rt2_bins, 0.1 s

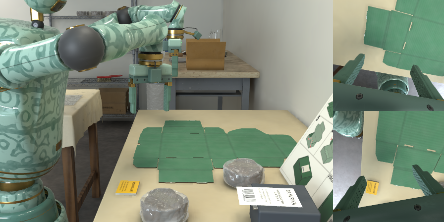R 481 -160 167, -3 -3 -100, 91 41 -4, 88. L 549 196 216, 0 -3 -100, 0 -100 3, 88. Base. Camera 554 -1177 418, -3 97 -25, 100 3 0

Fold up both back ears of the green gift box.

0 139 126 126 129 130 92 65 135 127 122 128 128 128 65 128 128 128
